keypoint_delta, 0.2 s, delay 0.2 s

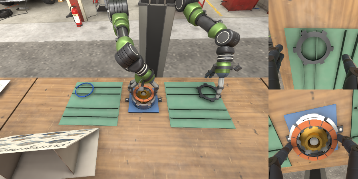R 30 520 396, 0 100 0, -99 0 14, 113, tips 0 -58 146, 12 62 147, -12 81 140. L 397 528 432, 2 99 -10, -12 -10 -99, 126, tips 0 79 143, 12 -79 144, -12 -79 144. Base. Camera 588, -3 78 62, 100 4 0

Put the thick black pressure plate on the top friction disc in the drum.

R500507496485501506516500504t500508501i500489502m500500500 L503520480496514520496489521t500500500i500500500m500500500 B500500500
